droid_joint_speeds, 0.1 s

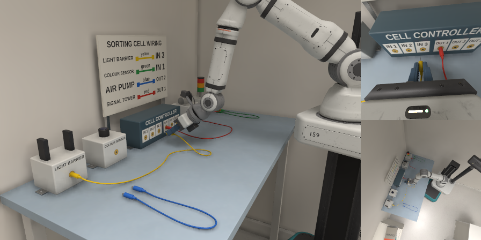R joints 54 49 120 19 -41 -4, 367 -513 50, 25 -73 -63, -95 -33 0, 11. Torso joints 548. Base. Camera 1032 271 406, -65 -71 -29, -74 67 -1

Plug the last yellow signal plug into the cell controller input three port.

[0.02, 0.08, -0.15, 0.11, 0.05, -0.07, 1.00, 0.001, 0.000, 0.000, 0.00]
